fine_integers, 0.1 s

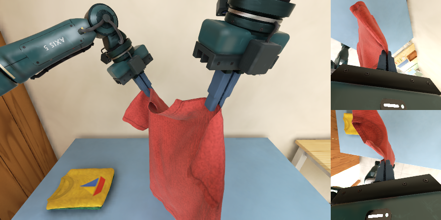R 367 -85 1326, 21 16 -97, 37 -93 -7, 2. L 559 48 1271, 17 -47 -87, 60 -65 47, 3. Base. Head 0 28. Camera 121 0 1441, 88 0 -47, 0 -100 0
36698,-8518,132571,-29504,-5536,-3527,244,55922,4818,127058,24663,8907,73,256,0,0,0,5,4885

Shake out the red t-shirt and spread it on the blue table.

36210,-8652,132095,-29138,-6517,-3477,0,56202,4804,128775,25458,8307,1358,42,-22,0,1,7,4890
